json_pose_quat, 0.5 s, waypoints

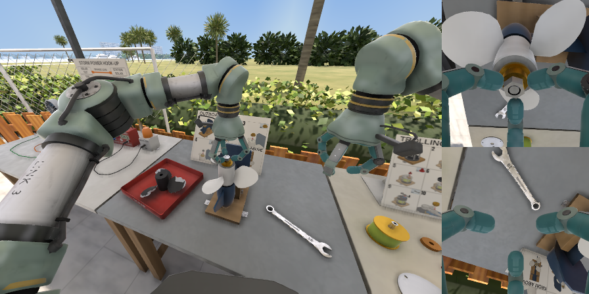R 427 -245 296, 0 0 -100, 29 96 0, 46, tips 0 -31 133, 27 16 133, -26 16 133. L 503 27 252, 0 0 -100, 94 34 0, 28, tips 0 22 133, 19 -11 133, -19 -11 133. Base. Camera 116 8 534, 85 9 -52, 10 -100 0
{"right": {"position": [0.427, -0.245, 0.296], "rotation": [0.001, 0.146, 0.989, 0.002], "gripper": 0.046, "thumb": [0.000, -0.031, 0.133], "index": [0.027, 0.016, 0.133], "middle": [-0.026, 0.016, 0.133]}, "left": {"position": [0.503, 0.027, 0.252], "rotation": [0.003, -0.575, -0.818, 0.000], "gripper": 0.028, "thumb": [0.000, 0.022, 0.133], "index": [0.019, -0.011, 0.133], "middle": [-0.019, -0.011, 0.133]}, "base": [0.000, 0.000, 0.000]}

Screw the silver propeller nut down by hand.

{"right": {"thumb": [0.000, -0.031, 0.132], "index": [0.026, 0.016, 0.133], "middle": [-0.027, 0.016, 0.132]}, "left": {"position": [0.504, 0.026, 0.252], "rotation": [0.001, 0.026, -1.000, 0.001], "middle": [-0.019, -0.011, 0.132]}}
